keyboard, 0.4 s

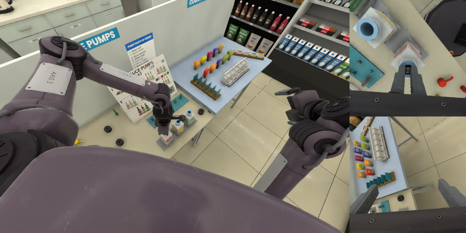R 411 389 261, 20 77 61, 44 49 -75, 110. L -50 646 280, 0 100 0, -8 0 -100, 9. Base. Camera 1580, 0 87 50, 100 0 0

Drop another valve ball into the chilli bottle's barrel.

L> z15
